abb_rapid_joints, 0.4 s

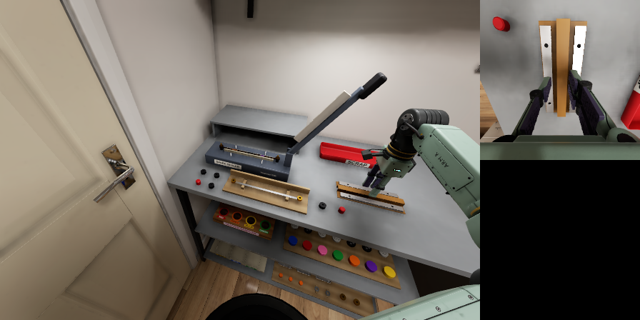R joints 73 99 -85 76 -82 97 -79, 725 -337 50, 0 0 -100, 99 -12 0, 31. Torso joints 617. Base. Head 13 40. Camera 239 18 506, 75 17 -64, 22 -98 0
MoveAbsJ [72.6,99.0,-84.6,75.9,-82.5,97.1,-78.9], vmax, fine, tool0;
g_MoveTo 31.3;
Set_torso [617.2];
Set_base [0.0,0.0,0.0];
Set_head [12.5,40.0];

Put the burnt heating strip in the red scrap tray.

MoveAbsJ [79.6,101.4,-80.4,97.9,-77.4,98.0,-62.6], vmax, fine, tool0;
